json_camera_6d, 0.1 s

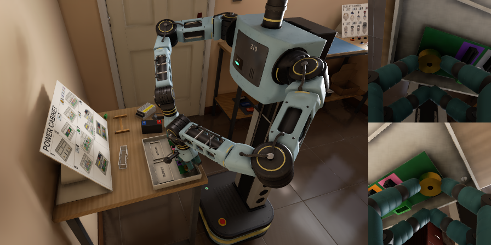R -26 66 1000, 22 79 58, 25 -62 75, 18, tips 18 -16 130, 19 18 131, -19 5 126, -19 -5 126. L 25 164 885, 18 66 73, -58 -53 62, 19, tips 19 17 130, 19 -18 131, -19 -5 126, -19 5 126. Base. Camera 733, 2 -77 -64
{"right": {"position": [-0.026, 0.066, 1.000], "rotation": [-0.943, 0.020, 0.332, 0.250, -0.615, 0.748], "gripper": 0.018, "thumb": [0.018, -0.016, 0.130], "index": [0.019, 0.018, 0.131], "middle": [-0.019, 0.005, 0.126], "ring": [-0.019, -0.005, 0.126]}, "left": {"position": [0.025, 0.164, 0.885], "rotation": [-0.794, 0.535, -0.289, -0.581, -0.528, 0.620], "gripper": 0.019, "thumb": [0.019, 0.017, 0.130], "index": [0.019, -0.018, 0.131], "middle": [-0.019, -0.005, 0.126], "ring": [-0.019, 0.005, 0.126]}, "base": [0.000, 0.000, 0.000]}

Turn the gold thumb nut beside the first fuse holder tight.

{"right": {"position": [-0.028, 0.069, 0.996], "rotation": [-0.846, -0.130, 0.517, 0.495, -0.549, 0.674], "gripper": 0.003, "thumb": [0.018, 0.000, 0.123], "index": [0.019, -0.011, 0.117], "middle": [-0.019, -0.011, 0.118], "ring": [-0.019, 0.011, 0.117]}, "left": {"position": [0.026, 0.166, 0.881], "rotation": [-0.913, 0.391, -0.118, -0.351, -0.602, 0.717], "gripper": 0.003, "thumb": [0.019, -0.001, 0.122], "index": [0.019, 0.011, 0.117], "middle": [-0.019, 0.009, 0.118], "ring": [-0.019, -0.010, 0.118]}, "base": [0.000, 0.000, 0.000]}
